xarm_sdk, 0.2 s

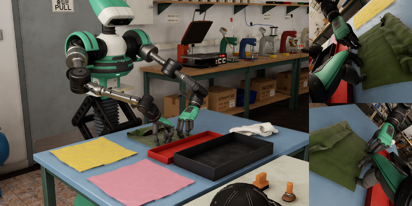R 558 -193 16, -1 0 -100, 14 99 0, 33, tips 15 23 124, 24 71 125, 6 71 125, -10 40 66, -22 39 59. L 578 -51 18, 0 -1 -100, -5 100 -1, 33, tips 15 -23 125, 24 -71 126, 6 -71 125, -10 -41 66, -22 -39 59. Base. Camera 1519 -1347 555, -64 73 -23, 76 65 -1
right.set_servo_cartesian([557.6, -193.1, 16.4, -179.9, -0.3, 172.0])
right.set_gripper_position(291)
right.move_thumb(14.9, 23.2, 124.0)
right.move_index(23.8, 71.2, 125.1)
right.move_middle(6.1, 71.0, 125.1)
right.move_ring(-9.8, 40.4, 66.3)
right.move_little(-21.6, 39.4, 59.2)
left.set_servo_cartesian([578.0, -50.5, 17.8, -179.3, -0.3, -177.3])
left.set_gripper_position(295)
left.move_thumb(14.8, -22.6, 124.6)
left.move_index(23.7, -70.8, 125.5)
left.move_middle(6.3, -71.1, 125.4)
left.move_ring(-9.8, -40.6, 65.9)
left.move_little(-21.7, -39.1, 59.1)
base.move(0.0, 0.0, 0.0)

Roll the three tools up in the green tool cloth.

right.set_servo_cartesian([556.9, -193.5, 12.9, -179.9, -0.4, 172.0])
right.set_gripper_position(295)
right.move_thumb(15.0, 22.9, 124.0)
right.move_index(23.4, 71.0, 125.2)
right.move_middle(6.1, 71.3, 125.2)
right.move_ring(-9.8, 40.4, 66.5)
right.move_little(-21.4, 39.3, 59.2)
left.set_servo_cartesian([578.2, -50.6, 14.4, -179.3, -0.3, -177.3])
left.set_gripper_position(294)
left.move_thumb(14.7, -22.7, 124.5)
left.move_index(23.7, -70.3, 125.6)
left.move_middle(6.3, -71.0, 125.5)
left.move_ring(-9.8, -40.2, 66.3)
left.move_little(-21.2, -39.3, 58.4)
